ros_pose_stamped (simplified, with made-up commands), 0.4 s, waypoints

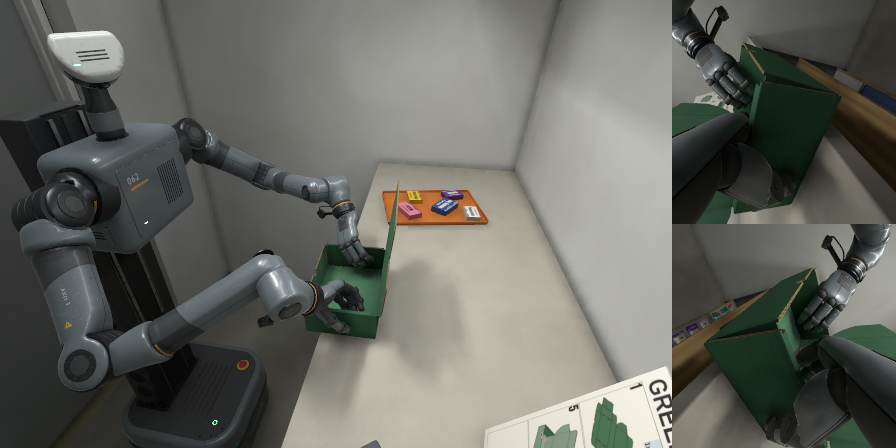R 633 -141 891, 58 4 -81, -1 100 4, 34, tips 17 24 123, 26 78 124, 6 71 124, -15 71 121. L 638 97 879, 61 -4 -79, 4 100 -2, 3, tips 17 -43 122, 25 -63 124, 6 -63 124, -14 -62 120. Base. Camera 729 -674 1483, -18 83 -53, 98 20 -3
right_pose: {position: {x: 0.6329, y: -0.1411, z: 0.8908}, orientation: {x: 0.000, y: 0.953, z: 0.021, w: 0.303}}
right_gripper: {position: 0.0344}
right_thumb: {thumb_x: 0.0174, thumb_y: 0.0235, thumb_z: 0.1228}
right_index: {index_x: 0.0263, index_y: 0.0775, index_z: 0.1244}
right_middle: {middle_x: 0.0056, middle_y: 0.0713, middle_z: 0.1244}
right_ring: {ring_x: -0.0147, ring_y: 0.0707, ring_z: 0.1208}
left_pose: {position: {x: 0.6378, y: 0.0968, z: 0.8790}, orientation: {x: 0.016, y: 0.946, z: -0.015, w: 0.324}}
left_gripper: {position: 0.0035}
left_thumb: {thumb_x: 0.0170, thumb_y: -0.0427, thumb_z: 0.1222}
left_index: {index_x: 0.0250, index_y: -0.0629, index_z: 0.1238}
left_middle: {middle_x: 0.0056, middle_y: -0.0626, middle_z: 0.1238}
left_ring: {ring_x: -0.0140, ring_y: -0.0624, ring_z: 0.1196}
base: {forward: 0.0000, left: 0.0000, turn_left: 0.000}

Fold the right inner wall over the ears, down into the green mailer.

right_pose: {position: {x: 0.6347, y: -0.1456, z: 0.8865}, orientation: {x: -0.011, y: 0.949, z: 0.017, w: 0.314}}
right_gripper: {position: 0.0266}
right_thumb: {thumb_x: 0.0174, thumb_y: 0.0275, thumb_z: 0.1226}
right_index: {index_x: 0.0262, index_y: 0.0727, index_z: 0.1244}
right_middle: {middle_x: 0.0056, middle_y: 0.0664, middle_z: 0.1242}
right_ring: {ring_x: -0.0146, ring_y: 0.0669, ring_z: 0.1208}
left_pose: {position: {x: 0.6378, y: 0.0969, z: 0.8788}, orientation: {x: 0.017, y: 0.945, z: -0.018, w: 0.326}}
left_gripper: {position: 0.0000}
left_thumb: {thumb_x: 0.0221, thumb_y: -0.0662, thumb_z: 0.1110}
left_index: {index_x: 0.0250, index_y: -0.0527, index_z: 0.1205}
left_middle: {middle_x: 0.0056, middle_y: -0.0549, middle_z: 0.1206}
left_ring: {ring_x: -0.0150, ring_y: -0.0593, ring_z: 0.1187}
base: {forward: -0.0001, left: 0.0000, turn_left: 0.000}
